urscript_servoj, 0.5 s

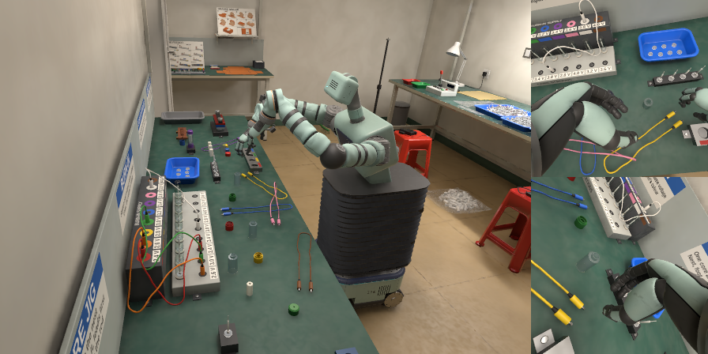R joints 113 49 -69 94 94 -85 69, 650 -29 111, 5 -7 -100, 89 46 1, 21, tips 13 23 104, 20 56 105, 6 56 105. L joints 111 60 -46 84 133 -122 128, 627 134 234, -24 -55 -80, -82 -32 47, 30, tips 12 -18 105, 20 -60 106, 6 -61 105. Torso joints 71. Base. Camera 906 1446 747, -21 -87 -45, -98 21 5
servoj([1.9694, 0.8631, -1.2080, 1.6408, 1.6322, -1.4870, 1.2017]) # right
rq_move(189) # right
set_thumb([0.013, 0.023, 0.104]) # right
set_index([0.020, 0.056, 0.105]) # right
set_middle([0.006, 0.056, 0.105]) # right
servoj([1.9294, 1.0481, -0.7979, 1.4630, 2.3220, -2.1308, 2.2339]) # left
rq_move(159) # left
set_thumb([0.012, -0.018, 0.105]) # left
set_index([0.020, -0.060, 0.106]) # left
set_middle([0.006, -0.061, 0.105]) # left
set_torso([0.071])
set_base([0.000, 0.000, 0.0000])

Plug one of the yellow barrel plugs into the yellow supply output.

servoj([1.9094, 0.8454, -1.2010, 1.6064, 1.5956, -1.4189, 1.2095]) # right
rq_move(188) # right
set_thumb([0.013, 0.022, 0.104]) # right
set_index([0.021, 0.056, 0.105]) # right
servoj([1.9678, 1.0089, -0.8558, 1.3853, 2.3482, -2.0791, 2.4075]) # left
set_thumb([0.013, -0.018, 0.105]) # left
set_base([0.000, 0.000, -0.0003])
